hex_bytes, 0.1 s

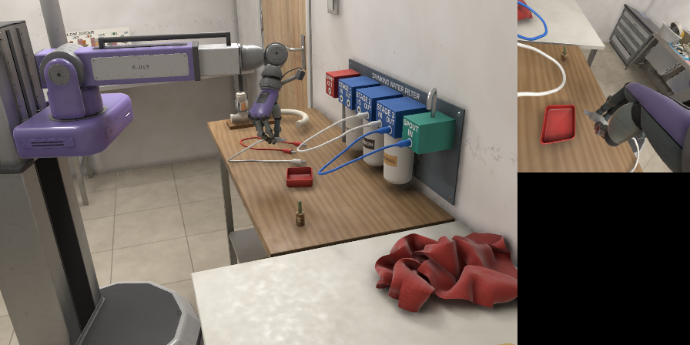R 12 485 1307, 21 98 3, -63 16 -76, 9, tips 15 37 121, 24 61 122, 7 60 122, -8 29 64, -17 31 56. Base. Camera 1415, -3 41 91, 100 6 0

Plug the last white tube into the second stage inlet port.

87A7BD74D8758576F3FFF800800800800800800800800800800800800800800800800800800
